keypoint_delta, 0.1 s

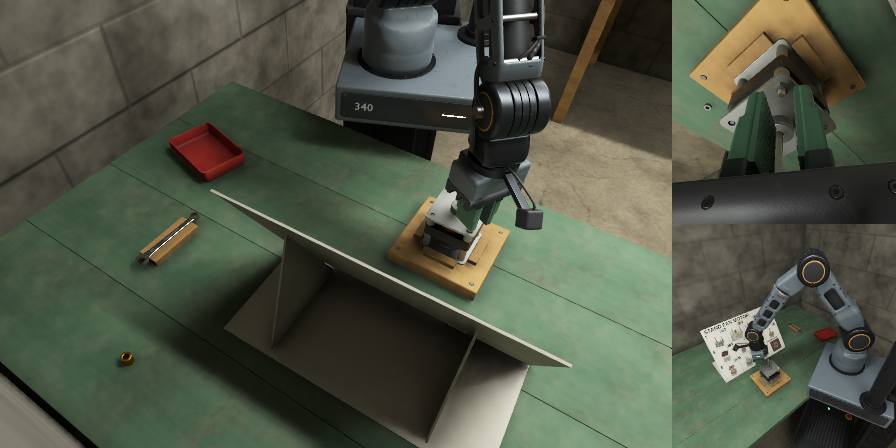R 215 527 497, 0 100 0, -89 0 -45, 18. Base. Camera 1465, 1 74 67, 100 -1 0

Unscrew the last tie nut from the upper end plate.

R500521501500500498500500498 B500500500
